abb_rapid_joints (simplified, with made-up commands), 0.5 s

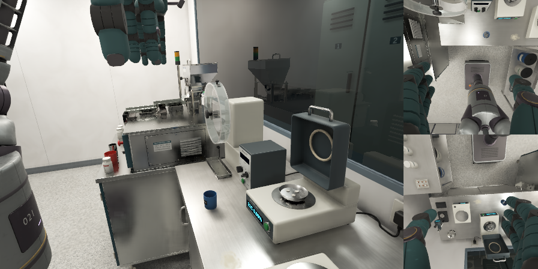R joints -9 6 -9 88 -18 85 -86, 576 -349 573, 1 2 -100, 6 100 2, 182, tips 0 -107 232, 37 103 235, 0 103 235, -37 103 235. L joints -23 19 -5 81 -18 86 111, 638 134 568, 0 0 -100, 0 -100 0, 202, tips 0 120 232, 37 -117 234, 0 -117 234, -37 -117 234. Torso joints 228. Camera 601 -748 543, 20 93 -30, 97 -23 -6
T_ROB_R: MoveAbsJ [-8.8,6.1,-9.0,88.4,-18.0,84.9,-85.6], v10, fine, tool0;
T_ROB_R: g_MoveTo 182.2;
T_ROB_R: Set_thumb [0.0,-107.2,232.3];
T_ROB_R: Set_index [36.8,103.3,234.9];
T_ROB_R: Set_middle [0.0,103.3,234.9];
T_ROB_R: Set_ring [-36.8,103.3,234.9];
T_ROB_L: MoveAbsJ [-22.7,19.2,-4.5,81.4,-17.7,86.0,110.5], v10, fine, tool0;
T_ROB_L: g_MoveTo 201.7;
T_ROB_L: Set_thumb [0.0,119.6,231.8];
T_ROB_L: Set_index [36.8,-116.9,234.5];
T_ROB_L: Set_middle [0.0,-116.9,234.5];
T_ROB_L: Set_ring [-36.8,-116.9,234.5];
Set_torso [228.1];

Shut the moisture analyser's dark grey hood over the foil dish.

T_ROB_R: MoveAbsJ [-9.2,17.3,-8.7,77.3,-13.9,81.4,-74.2], v300, fine, tool0;
T_ROB_R: g_MoveTo 148.0;
T_ROB_R: Set_thumb [0.0,-93.7,232.3];
T_ROB_R: Set_index [36.9,80.7,234.6];
T_ROB_R: Set_middle [0.0,80.7,234.6];
T_ROB_R: Set_ring [-36.9,80.7,234.6];
T_ROB_L: MoveAbsJ [-22.7,19.1,-4.5,81.6,-17.6,86.0,110.6], v10, fine, tool0;
